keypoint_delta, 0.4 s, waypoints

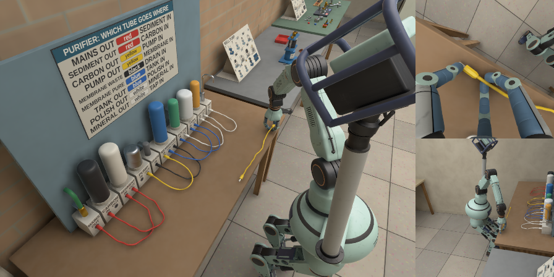R 368 949 1113, 7 100 6, -49 9 -87, 31, tips 0 -52 147, 8 4 147, -8 4 146. Base. Camera 1766, 0 68 73, 100 0 0

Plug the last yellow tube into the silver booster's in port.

R479502483534482517550494543t500500500i497500499m503499499 B500500500
